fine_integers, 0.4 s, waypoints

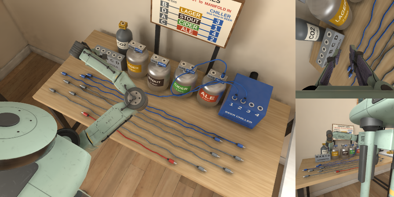R 730 167 949, 49 -9 -87, -81 -41 -42, 28. Base. Camera 96 -431 1950, 47 23 -85, 46 -89 1
73003,16654,94949,-23784,15740,-6990,2753,0,0,0

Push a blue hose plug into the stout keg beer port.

71771,28970,89277,-23073,19917,-1840,2755,1,1,1
